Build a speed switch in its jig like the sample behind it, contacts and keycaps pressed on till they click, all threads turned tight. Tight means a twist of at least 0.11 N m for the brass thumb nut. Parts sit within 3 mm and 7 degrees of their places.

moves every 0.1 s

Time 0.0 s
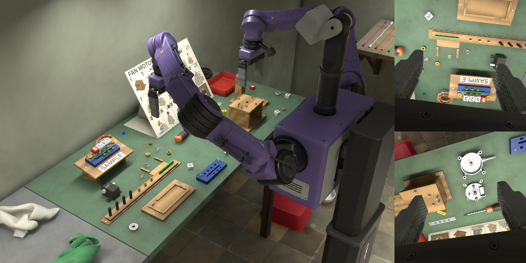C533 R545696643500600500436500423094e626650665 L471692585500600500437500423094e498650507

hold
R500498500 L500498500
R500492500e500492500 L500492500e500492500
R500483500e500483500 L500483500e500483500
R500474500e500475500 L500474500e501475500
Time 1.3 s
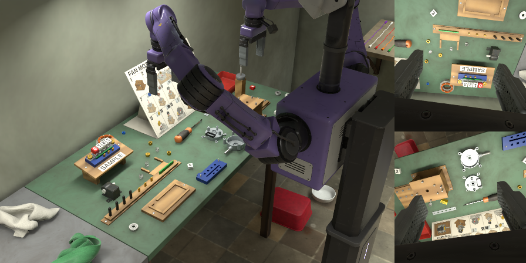C533 R545675643500600500436500423094e626629665 L471671585500600500437500423094e498629507

R500485500e500482502 L500485500e498481498
hold
L500499500
hold
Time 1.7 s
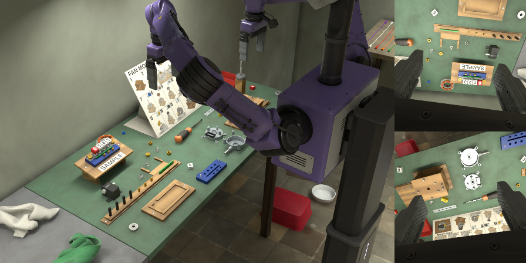C533 R545671643500600500436500423094e626625666 L471667585500600500437500423094e498624507

hold
hold
B500500501
B499500509
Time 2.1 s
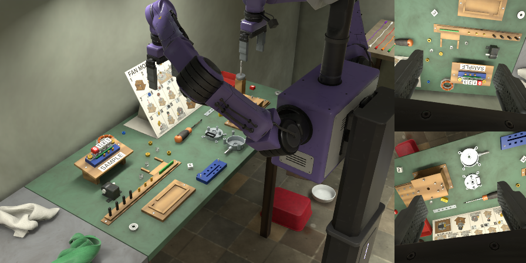C533 R545671643500600500437500423094e626625666 L471667585500600500437500423094e498624507

R500500500 B498500522
L499500498 B497500539
R499500497 B496500552
L499500496 B495500564
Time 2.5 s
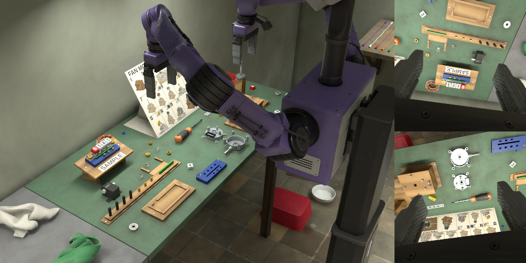C533 R536671635500600500446500416094e616625667 L469667569500600500446500416094e504624496

B494500572
R500499499 B493500577
L501499499 B493500578
B494500576
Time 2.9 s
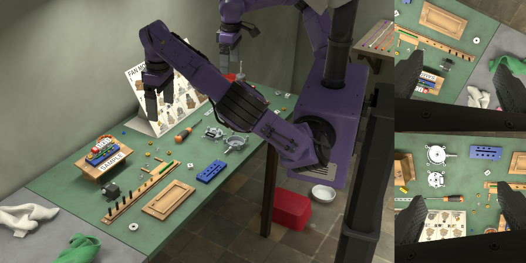C533 R523671617500600500465500406094e594625665 L471667538500600500465500406094e520624475

B494500571
B495500563
B495500552
L500499502 B497500538
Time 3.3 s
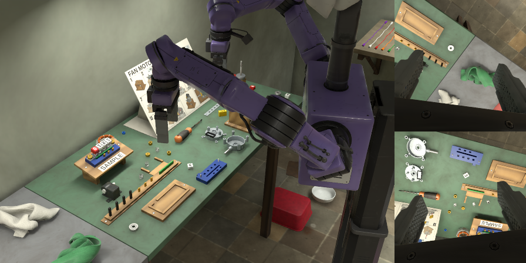C533 R515671601500600500482500402094e575625660 L477667514500600500482500402094e538624460

B498500522
R501500502 L500500503
R500501503 L499500504
hold
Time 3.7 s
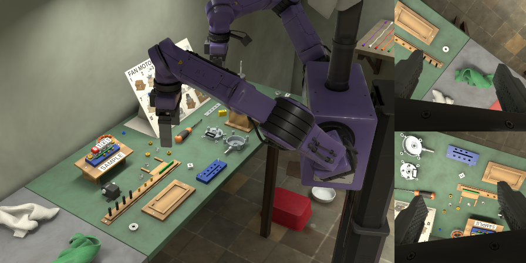C533 R514671599500600500484500401094e571625659 L478667512500600500484500401094e542624457

R500500501
hold
hold
R499500499500505500500
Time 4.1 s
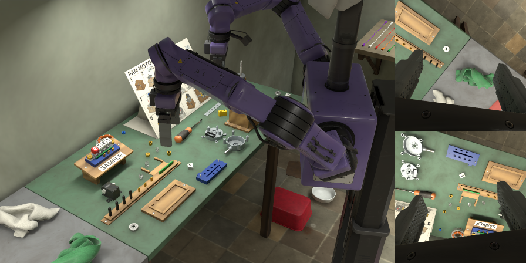C533 R514671599500600500484500401094e572625659 L478667512500600500484500401094e541624458

R498500499500512500500
R496500497500524500500
R495500495500534500500
R493502493500543500500
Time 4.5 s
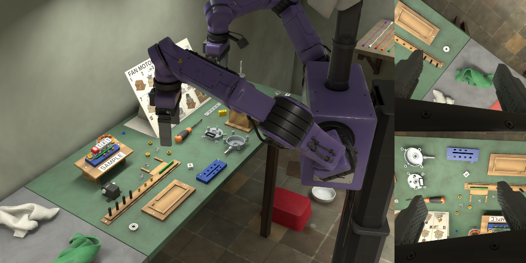C533 R513671598500600500456500410094e571624658 L478667512500600500484500401094e541624458

R492504493500548500500
R492508493500550500500
R492513494500551500478
R492520493500551500500
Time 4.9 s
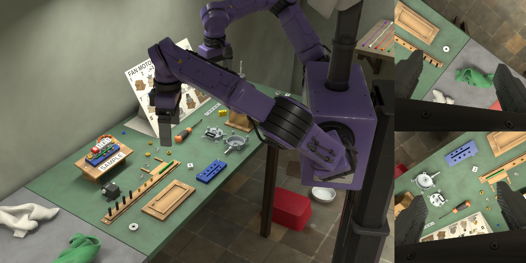C533 R510674596500600500414500449077e568624656 L478667512500600500484500401094e541624458

R492527493500551500500
R492538493500551500500
R492550493500550500500
R492563494500547501500
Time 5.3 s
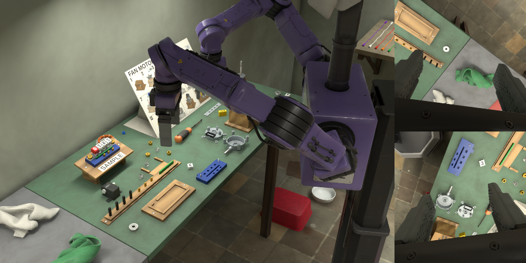C533 R507685593501600500400501499072e564627655 L478667512500600500484500401094e541624458

R493574494500543501500
R494581495500536501500e476522499
R496584496500529500500
R497584497500521500500
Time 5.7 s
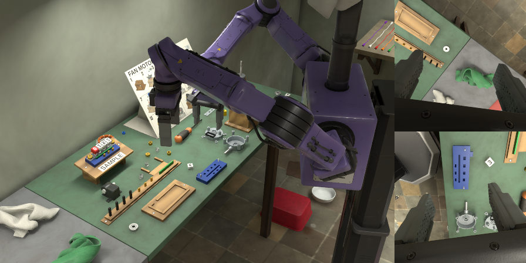C533 R505715591501600501411500546072e555634654 L478667512500600500484500401094e541624458

R498584498499516501500
R499585498499511501500
R500583499499508501500
R500575500500505501500
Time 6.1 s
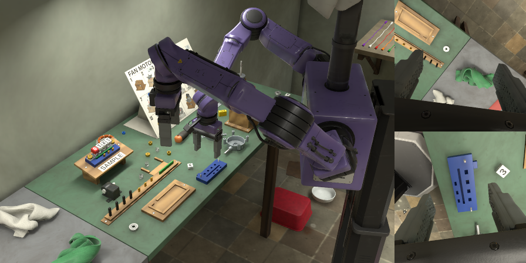C533 R504744591501600500418501558072e545646652 L478667512500600500484500401094e541624458

R500564500
R500547500500501501500
R500532500
R500517500
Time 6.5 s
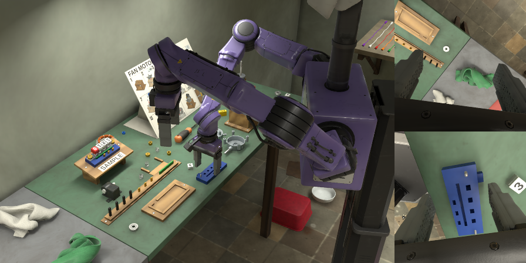C533 R504759591500600500419500559072e540655649 L478667512500600500484500401094e541624458

hold
R500502501
hold
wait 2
R499505500
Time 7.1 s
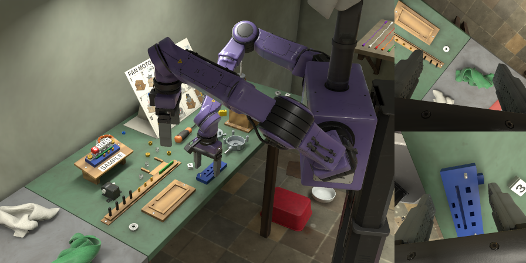C533 R504761591500600500419500559072e539656649 L478667512500600500484500401094e541624458

R498511501500501500500
R499515501
R499516501
R500511500
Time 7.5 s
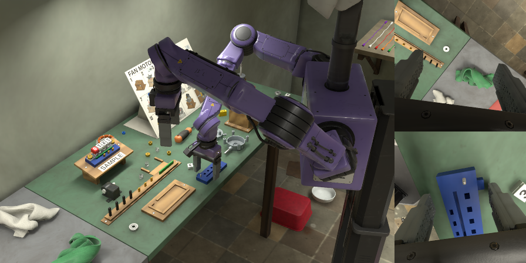C533 R504765591500600500420500560072e538659648 L478667512500600500484500401094e541624458

hold
hold
hold
R500500500500500500460
R500500500500500500460
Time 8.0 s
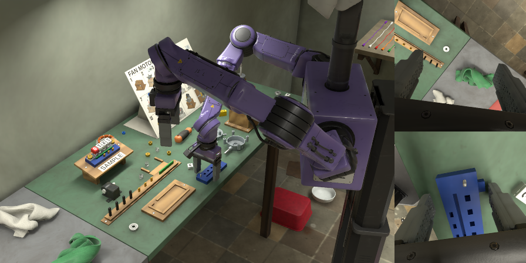C533 R504766591500600500420500560065e538660648 L478667512500600500484500401094e541624458

R500500500500500500460
R500500500500500500490
R500499500500500500490
R500494500500500500490
R500487500
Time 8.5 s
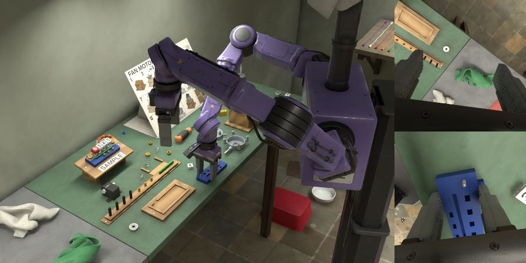C533 R504766591500600500420500560048e538660648 L478667512500600500484500401094e541624458

R498474498
R494464493
R483459482
R471464471
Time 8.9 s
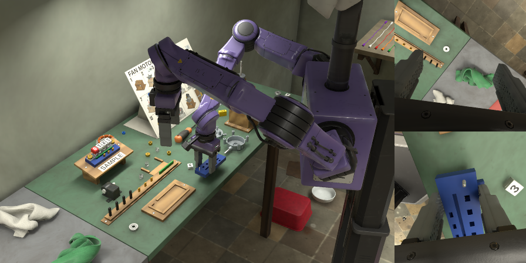C533 R502756589500600500420500560048e539655648 L478667512500600500484500401094e541624458

R458475458500499500500
R449486449
R445494443500498500500
R444498442
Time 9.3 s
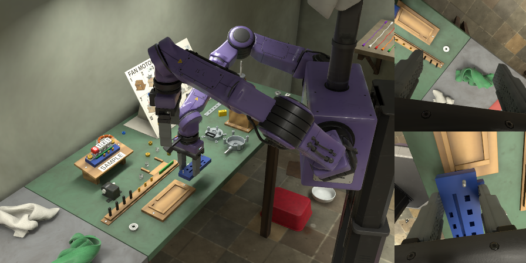C533 R489749576501600500419500559048e532657633 L478667512500600500484500401094e541624458

R447503445
R452508451
R464519463
R476527475
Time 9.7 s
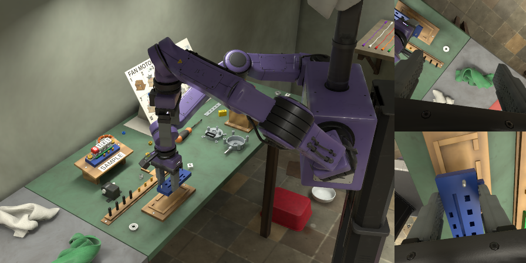C533 R470751556501600500419501558048e528669609 L478667512500600500484500401094e541624458

R487529488500499502500
R494524496
R498515500
hold
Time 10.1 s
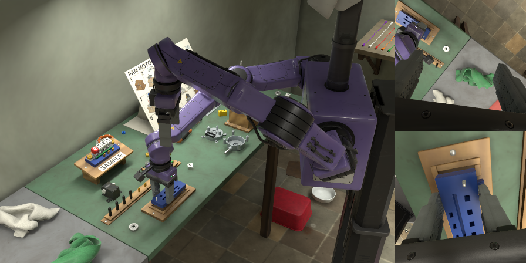C533 R466759553500600500418500557048e529677602 L478667512500600500484500401094e541624458

R501502500500500500500
R501500500
hold
R500499501501500500500
R500500501504500502500
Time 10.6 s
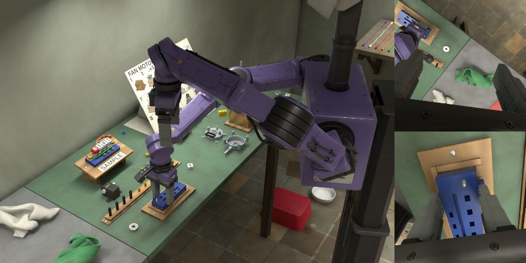C533 R467760553500600500418500557048e529677602 L478667512500600500484500401094e541624458

R500501501506500504500
R500503501506500504500
R500504501
R500504499
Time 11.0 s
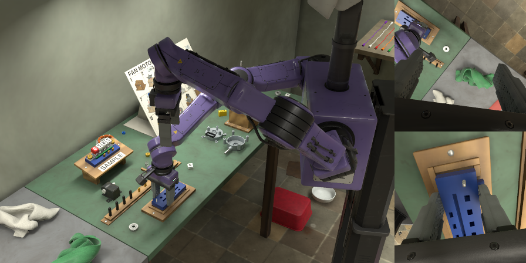C533 R466761553496600506418493557048e529677600 L478667512500600500484500401094e541624458

R501503497
R501502497498500499500
R501502499496500498500
R500503501495500496500
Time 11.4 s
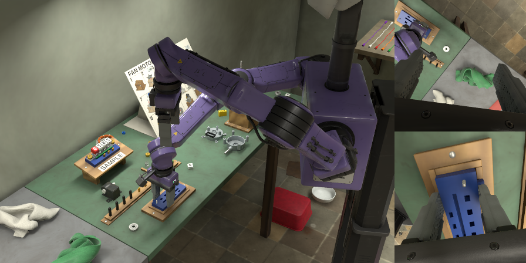C533 R467762553497600505418495557048e530678600 L478667512500600500484500401094e541624458

R500503501495500496500
R500503502
hold
R500500501
